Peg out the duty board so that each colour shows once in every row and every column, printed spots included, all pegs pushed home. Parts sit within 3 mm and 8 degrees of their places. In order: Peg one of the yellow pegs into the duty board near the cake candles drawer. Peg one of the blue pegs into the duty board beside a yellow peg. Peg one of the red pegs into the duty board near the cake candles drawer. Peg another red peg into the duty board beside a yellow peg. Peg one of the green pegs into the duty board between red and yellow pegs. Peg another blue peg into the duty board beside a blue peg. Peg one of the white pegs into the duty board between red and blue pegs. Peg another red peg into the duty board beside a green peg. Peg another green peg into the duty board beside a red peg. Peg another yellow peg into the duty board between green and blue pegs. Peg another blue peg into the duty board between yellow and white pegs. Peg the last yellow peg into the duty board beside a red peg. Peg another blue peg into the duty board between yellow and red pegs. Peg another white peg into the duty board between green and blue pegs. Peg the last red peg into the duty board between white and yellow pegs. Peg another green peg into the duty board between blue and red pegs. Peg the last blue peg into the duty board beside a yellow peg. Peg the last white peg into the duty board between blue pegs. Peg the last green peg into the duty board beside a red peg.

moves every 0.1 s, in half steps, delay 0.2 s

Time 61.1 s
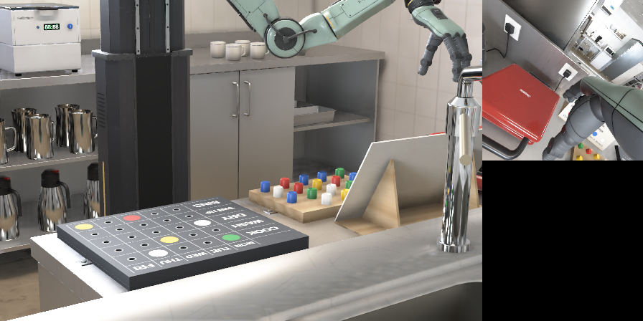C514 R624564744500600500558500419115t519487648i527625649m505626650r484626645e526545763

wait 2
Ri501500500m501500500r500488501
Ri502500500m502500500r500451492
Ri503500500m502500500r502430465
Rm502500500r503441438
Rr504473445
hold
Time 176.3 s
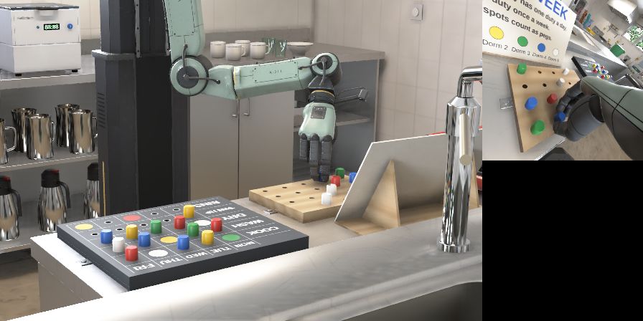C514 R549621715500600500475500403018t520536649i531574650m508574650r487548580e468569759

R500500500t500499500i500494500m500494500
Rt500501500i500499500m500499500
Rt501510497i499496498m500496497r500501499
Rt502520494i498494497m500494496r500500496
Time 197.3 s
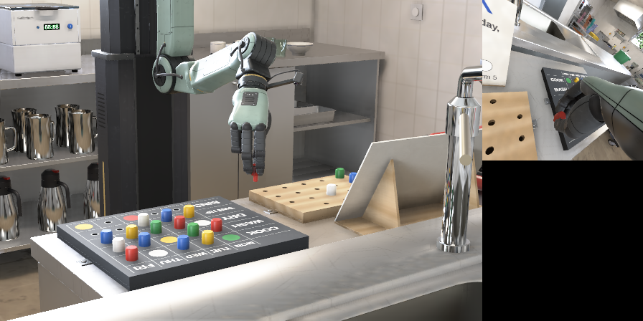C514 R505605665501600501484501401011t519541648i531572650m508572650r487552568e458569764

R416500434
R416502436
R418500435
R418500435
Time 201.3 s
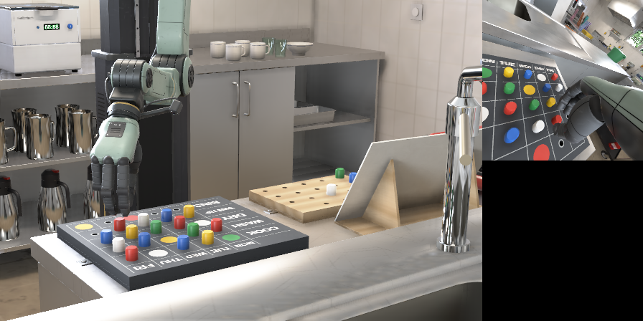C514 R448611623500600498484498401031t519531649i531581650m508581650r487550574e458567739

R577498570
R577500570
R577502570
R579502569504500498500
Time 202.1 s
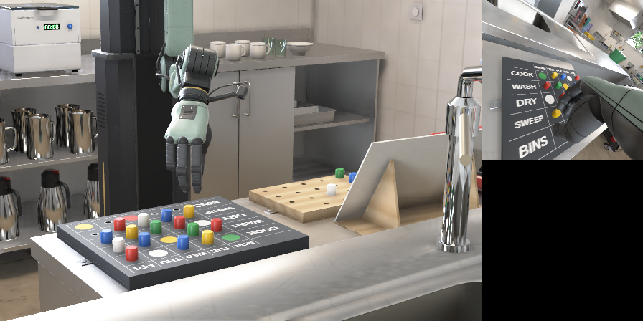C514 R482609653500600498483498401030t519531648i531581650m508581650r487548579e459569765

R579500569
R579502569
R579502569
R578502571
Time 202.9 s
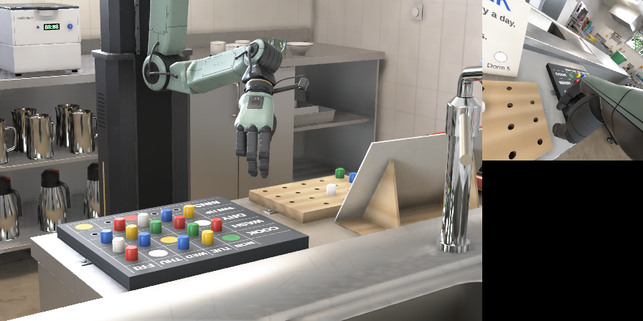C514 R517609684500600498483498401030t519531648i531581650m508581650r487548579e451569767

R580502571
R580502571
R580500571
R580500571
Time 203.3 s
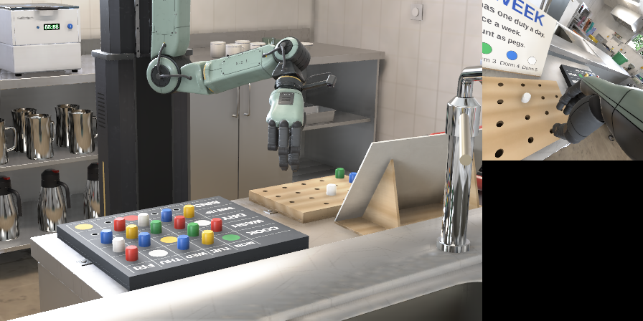C514 R534609699499600498484498401030t519531648i531581650m508581650r487548579e456569761

R580502571
R578504567
R571512561
R560520551
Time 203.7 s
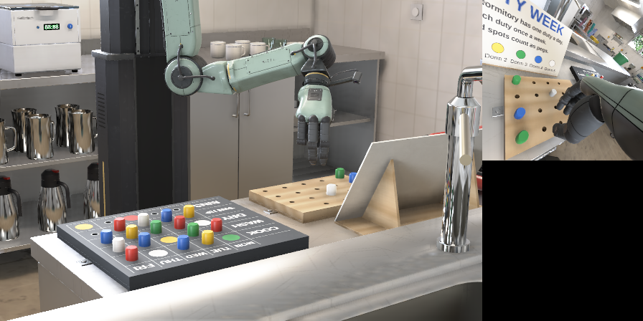C514 R551610715500600499484498401030t519531648i531581650m508581650r487548579e468569759

R539522535
R520522519
R508514507
hold
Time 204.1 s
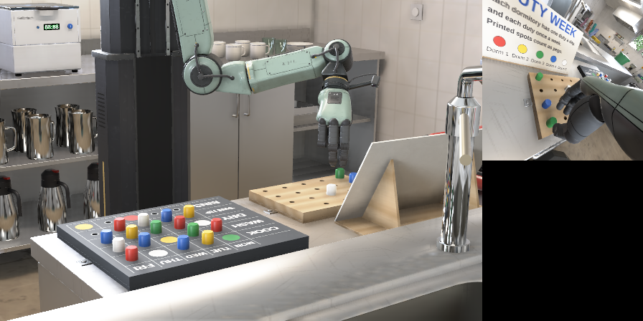C514 R560614723499600499484499401030t519531648i531581650m508581650r487548579e476568759

R500500500502500499500
hold
R500502500
R500514500
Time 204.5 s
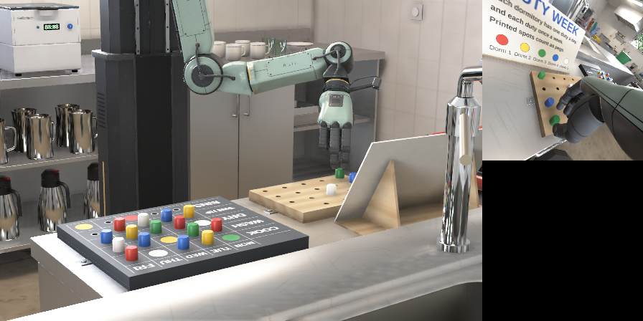C514 R561615723500600500484500401030t519531648i531581650m508581650r487548579e476568759

R500526500t500501501i499497500m500498500
R500528500t500504501i499494500m500495500
R500522500t500505500i500494500m500495500
R500512500t500507500i500494500m500495500
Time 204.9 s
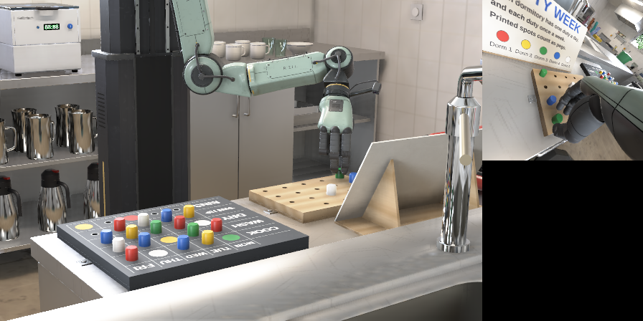C514 R561619723500600500484500401027t519532649i531578650m508579650r487548579e476568759

Rt500504499i500498499m500498499
Rt501511497i499495498m500495498r500500498
Rt500501500i500499500m500497500r500500501
Rt500499500i500501500m500500501r500500501
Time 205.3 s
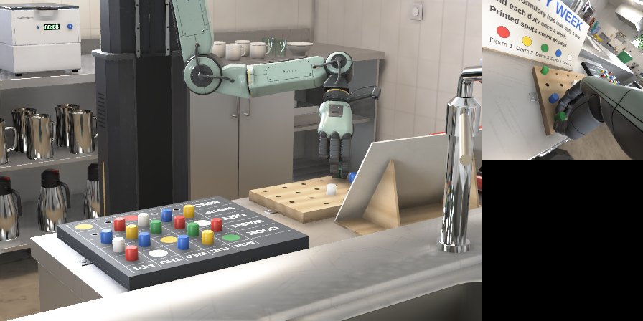C514 R561621723500600500484500401015t519539648i531573650m508574649r487548579e476568759

Rt501506498i500497499m500498499r500501500
Rt502516495i499493498m500495497r500500496
R500498500i499493498
R500492500i499493498m500494498r500500496
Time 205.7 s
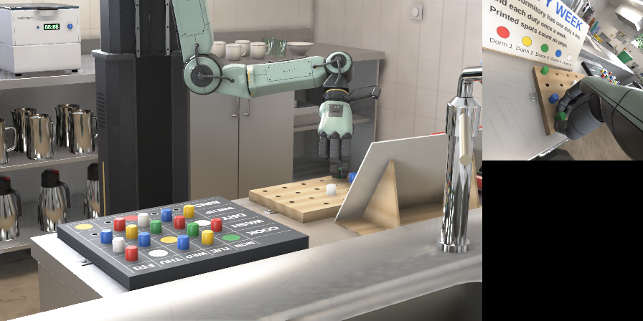C514 R561621723500600500484500401013t520540648i531573650m508573649r487549578e476568759

R500482500i499492497r500500497
R500468500r500500497
R496456497r500501497
R482448484i498493498r500501497
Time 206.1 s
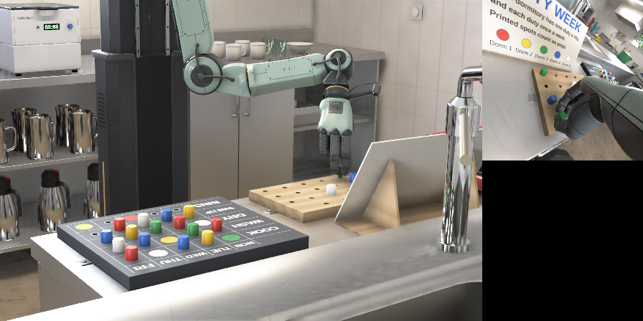C514 R561617723500600500484500401013t520541648i531573649m508573649r487549574e476568759

R465448468t501515496m499493497r500501497
R443462450t502517495i498491498m499492497r500501497
R427480435t502519494i498489497m500491496r500501497
R420492429t502519493m500491496r500501498
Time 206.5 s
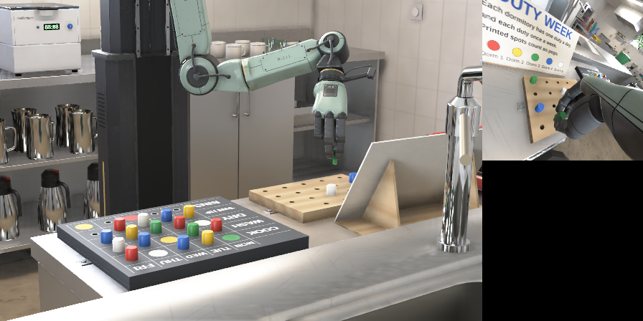C514 R553606717500600501484501401012t520541648i531573650m508573649r487550570e471569758

R419498428i498489496r500501499
R420500429
R420500429
R420502429
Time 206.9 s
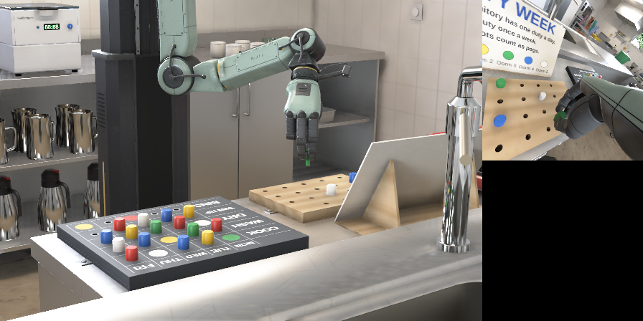C514 R535605701500600501484501401012t520541648i530573650m508573649r487551568e458569761

R419502428
R420502429
R423500430
R424500432
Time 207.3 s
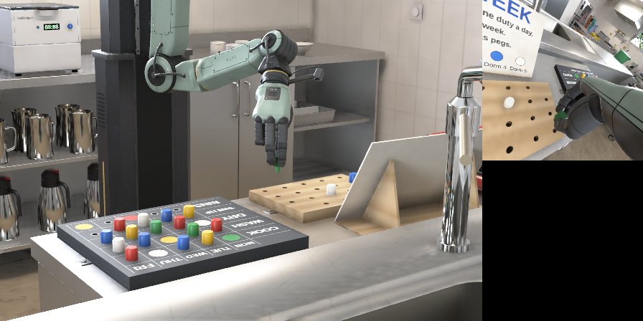C514 R518605685500600502484502401012t520541648i530573650m508573649r487551568e452569766

R424500432
R424500432
R423500430
R422500429
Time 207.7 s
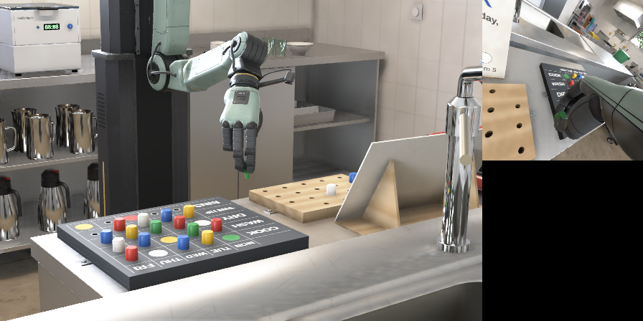C514 R500605671500600501484501401012t520541648i530573650m508573649r487551568e454569769

R422502429
R422502429
R420500425
R419500428
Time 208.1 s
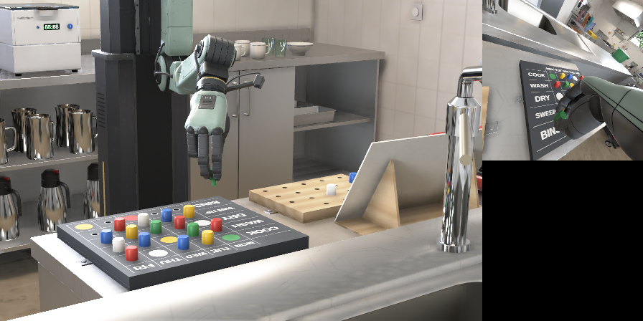C514 R483605655501600501484501401012t520541648i530573650m508573649r487551568e459569765

R419500428
R419500428
R419500428
R419500428
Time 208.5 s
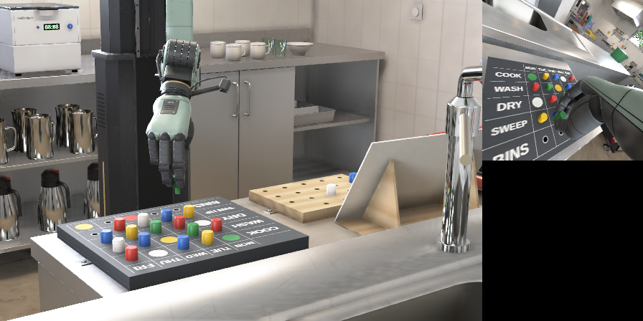C514 R465605639500600501484501401012t520541648i530573650m508573649r487551568e461569752

R419500428
R419502428
R419504428
R429516434
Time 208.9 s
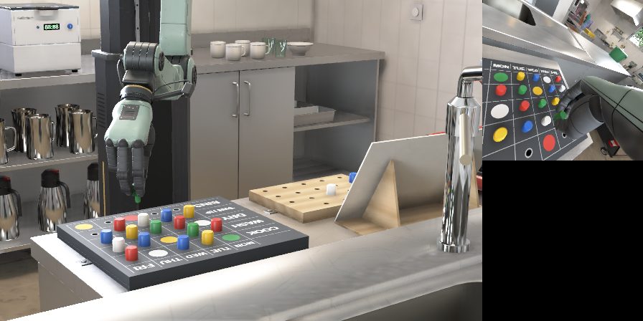C514 R447606623500600501484501401012t520541648i530573650m508573649r487551568e457567737

R440530444
R461536463
R483534484
R496524497
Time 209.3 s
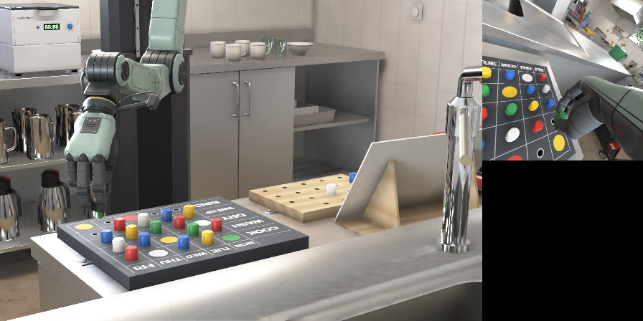C514 R434611612500600501484501401012t520541648i530573650m508573649r487551568e452563725

Rt501518494
Rt500512496i499492497m500494497
hold
hold
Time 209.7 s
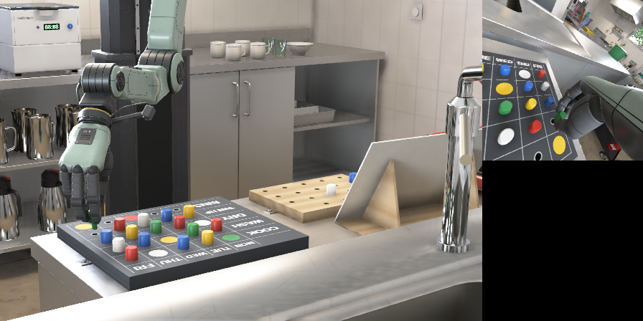C514 R433614611500600500484500401012t519541648i530573650m508573649r487551568e452563725

R501504502496500502500i499493498
R502508504493500503500
R503512505
R501516502
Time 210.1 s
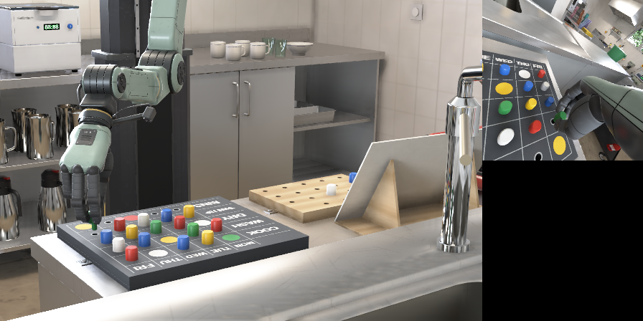C514 R433615611499600498484498401012t519541648i531572650m508573649r487551568e453564727

R500514500
hold
hold
hold
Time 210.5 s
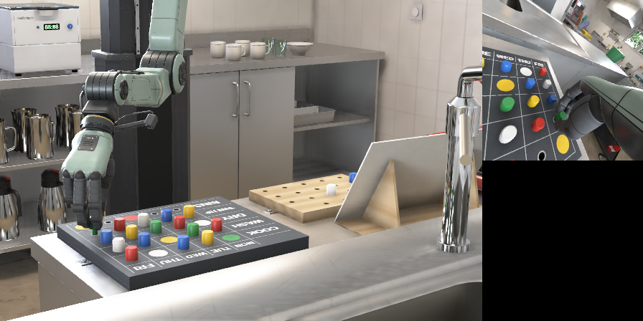C514 R433618612498600497484497401012t519541648i531572650m508573649r487551568e453564728

hold
R500508500
R500516500
R500518500
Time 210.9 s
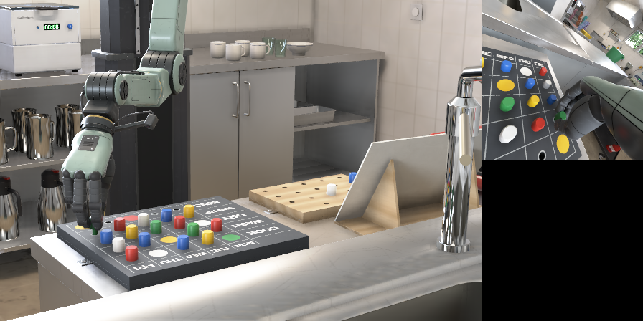C514 R433618612498600497484497401012t519541648i531572650m508573649r487551568e453564728

R500514500t501510497i499495498m500496498
R500504500t500503499i500498499m500498499
R500500500t500499500i500501500m500501500
R500498500
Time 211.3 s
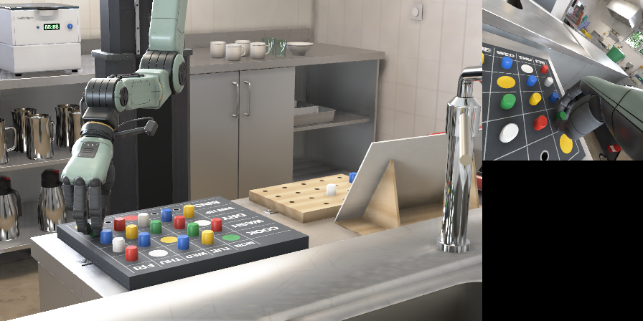C514 R433621612498600497484497401013t519540648i531573649m508573649r487551568e453564728

R500496500t500499500i500501500m500501500
R500492500t500499500i500501500m500501500
R500484500t500497500i500503500m500503500
R500472500t500494500i500506500m500506500r500499503
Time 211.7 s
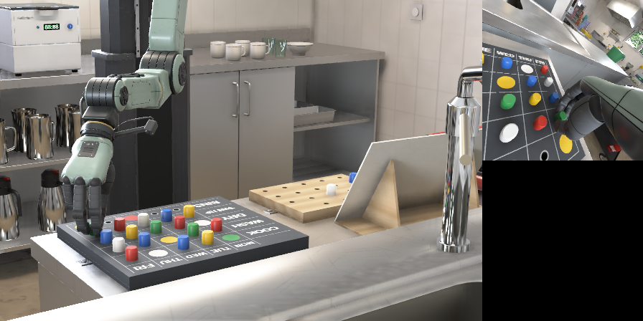C514 R433620612498600497484497401017t519538648i531574650m508575649r487551568e453564728

R504464503t501494500r500498507
R524460518r500497508
R548464535m500501501r500498508
R570478553
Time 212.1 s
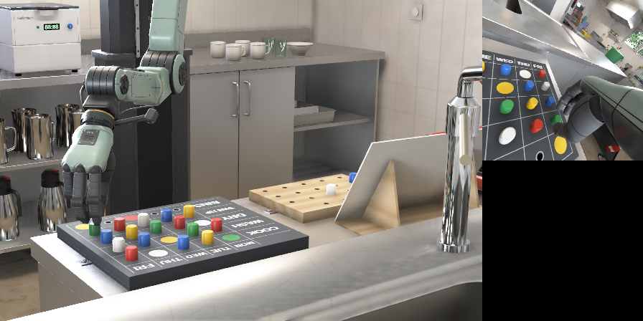C514 R435613613499600497484497401029t519532648i531580650m508580649r487549574e454564729

R584490564r500500503
R588498569t500500501
R590500568
R590502568
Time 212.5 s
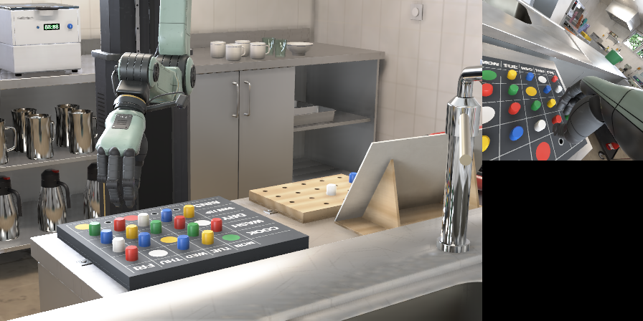C514 R452609626498600496484496401029t519532648i531580650m508581650r487548579e459568743

R590502568
R590502568504500498500
R590502568
R589502566
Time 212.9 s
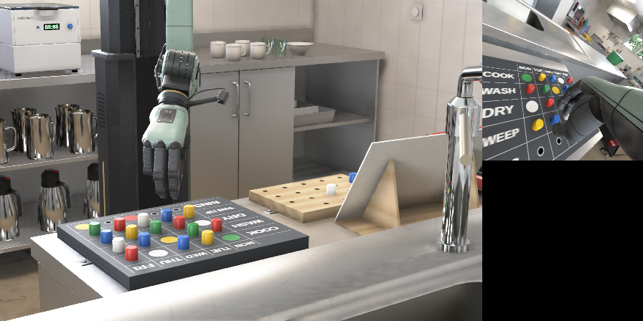C514 R472609641498600497483497401029t519532649i531580650m508581650r487548579e461569757

R590502568
R590502568
R590502568
R590502568
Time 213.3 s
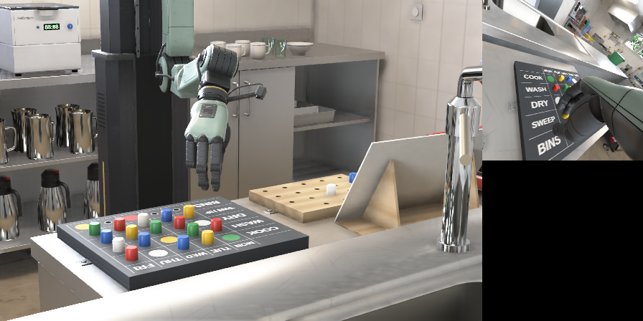C514 R492609656498600497483497401029t519532649i531580650m508581650r487548579e458569765

R590502568503500496500
R590502568
R590502568504498498500
R592502567
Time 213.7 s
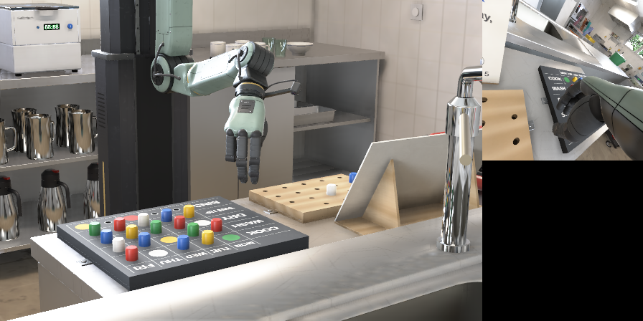C514 R512609671499600497483497402029t519532649i531580650m508581650r487548579e456569765

R592502567
R592502567504500498500
R590502568
R590500568
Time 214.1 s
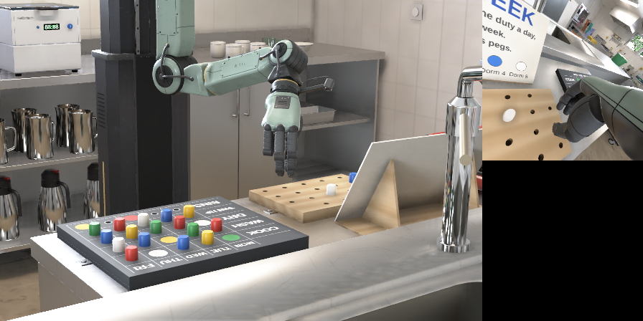C514 R532609686499600498483498401029t519532649i531580650m508581650r487548579e460569760

R590500568
R592502567504498498500
R591504565
R582510561504500500500
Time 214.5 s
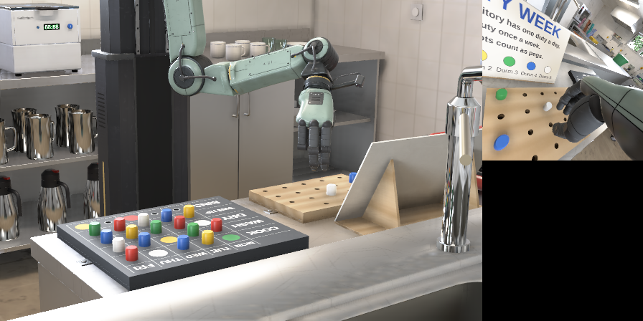C514 R552609701500600498483498401029t519532649i531580650m508581650r487548579e472569757

R570518555
R548522537
R526522518
R510516506
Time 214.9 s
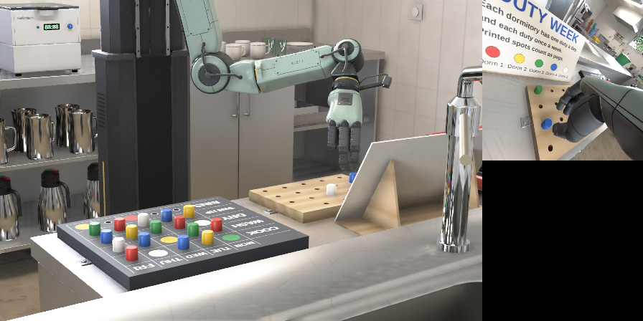C514 R567613712499600499483499401029t519532649i531580650m508581650r487548579e484567756

hold
hold
hold
R500512500
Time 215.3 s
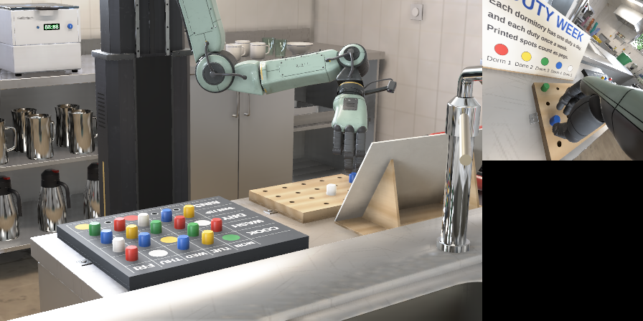C514 R568615713500600500483500401029t519532649i531580650m508581650r487548579e484566756

R500526500t500503500i499499501m500498500
R498528501t500506500i499496501m500495500
R500522500i500495500m500495500
R500512500t500505500i500493500m500495500
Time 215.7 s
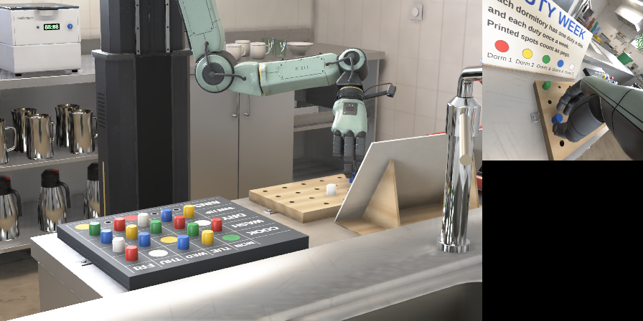C514 R568619713499600500483500401025t519535649i531579651m508579650r487548579e484566756

Rt500503499i500496499m500498499
Rt501510497i499494498m500495498r500500498
Rt501516495i499492497m500493497r500500496
hold
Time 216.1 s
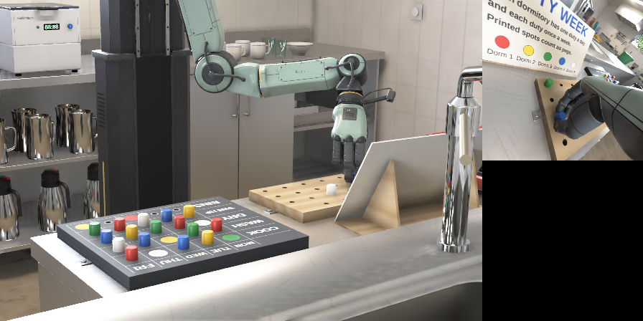C514 R568621713500600500483500401015t519539648i531573650m508574649r487548579e484566756

R500498500i499492498m499494498r500500496
R500490500t502514496r500500497
R500482500r500500497
R500468500r500501497
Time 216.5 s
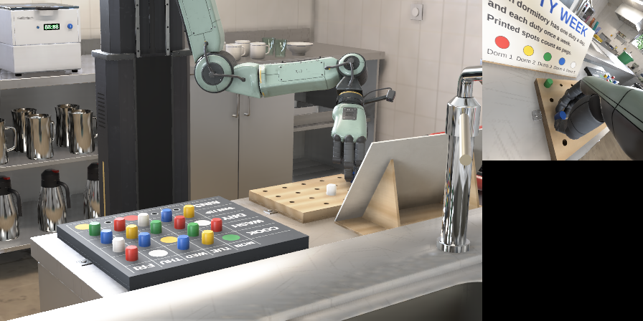C514 R568620713500600500483500401013t519541648i531573650m508573649r487548574e484566756

R497456499
R481450489r500501497
R462450476t502515495i498491497m500494497r500501497
R439462460t502518494i498489496m500492497
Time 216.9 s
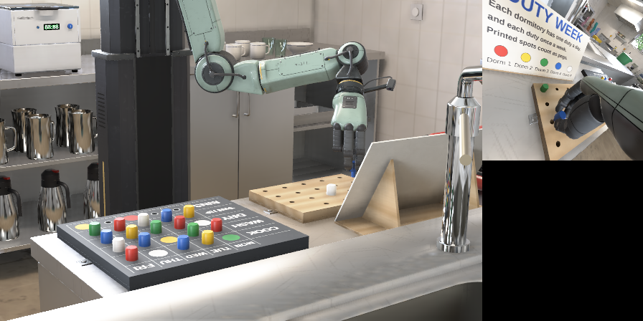C514 R566611712500600500483500401012t519541648i531573650m508572649r487549570e483567756

R420478452t503520493i498488496m500491496r500502498
R411492447
R412500444
R412502444
